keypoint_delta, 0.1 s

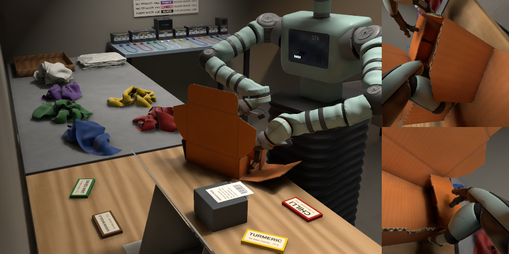R 110 617 1469, -25 97 -1, -96 -25 -16, 80, tips 11 7 105, 21 112 90, 5 87 103. L 175 671 1303, -27 94 -22, 75 6 -66, 0, tips 12 -24 104, 17 -33 102, 4 -33 102. Base. Camera 686, -1 37 93, 100 2 0

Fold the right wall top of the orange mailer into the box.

R497503515493499500512503474t501504500i500502498m500495501 L501505499499501500499501500t503475491i497514491m501509493 B500500500
